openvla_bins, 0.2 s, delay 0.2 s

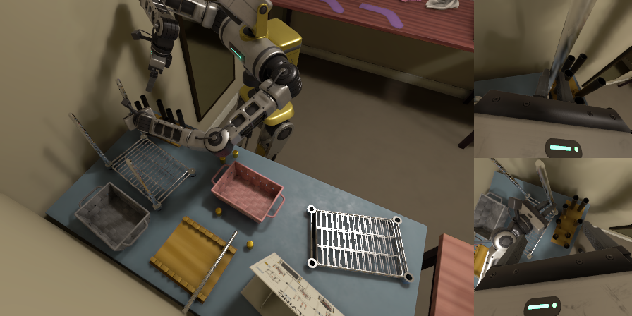R -319 -298 980, -48 53 70, -8 -82 57, 110. L -437 -185 1118, -54 -29 79, 78 -52 34, 15. Base. Camera 986, -2 -57 -82

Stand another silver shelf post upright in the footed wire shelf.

128 128 128 128 128 128 255 128 133 135 128 128 128 20 128 128 128
